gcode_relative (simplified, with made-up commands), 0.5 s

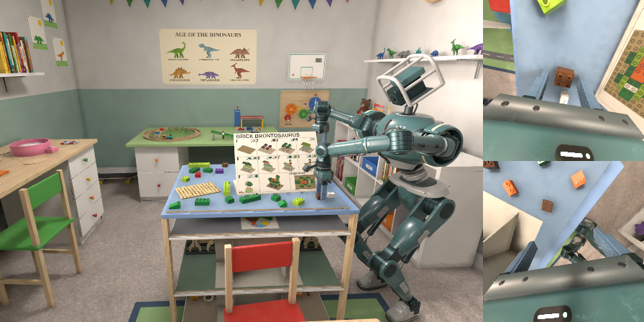R 348 -246 178, 0 -1 -100, -82 -57 1, 110. L 494 53 32, -1 0 -100, -21 -98 0, 54. Base. Camera 1169 1128 584, -25 -92 -31, -96 27 0

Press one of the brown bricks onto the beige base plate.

T2 G91 G1 X-0.1 Y0.1 Z0.0 A-0.5 B-0.3 C-0.2 S0.0
